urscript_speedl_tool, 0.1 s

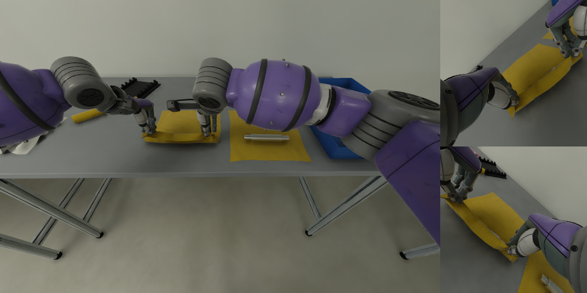R -45 323 384, 0 100 1, -18 -1 98, 0, tips 15 38 126, 22 50 126, 4 50 126, -13 47 121. L -219 322 384, 0 100 0, -18 0 -98, 0, tips 15 -45 124, 21 -51 126, 6 -46 125, -13 -47 122. Base. Head 0 46. Camera 1239, 0 72 70, 100 0 0

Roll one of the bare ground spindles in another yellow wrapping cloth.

speedl(in_tool([-0.022, 0.057, 0.008, 0.00, 0.00, 0.00]), a=5) # right
rq_move(255) # right
set_thumb([0.000, 0.000, 0.000]) # right
set_index([0.000, 0.000, 0.000]) # right
set_middle([0.000, 0.000, 0.000]) # right
set_ring([0.000, 0.000, 0.000]) # right
speedl(in_tool([-0.012, -0.050, 0.005, 0.00, 0.00, 0.00]), a=5) # left
rq_move(255) # left
set_thumb([0.000, 0.000, 0.000]) # left
set_index([0.000, 0.000, 0.000]) # left
set_middle([0.000, 0.000, 0.000]) # left
set_ring([0.000, 0.000, 0.000]) # left
set_base([0.000, 0.000, 0.00])
set_head([0.00, 0.00])
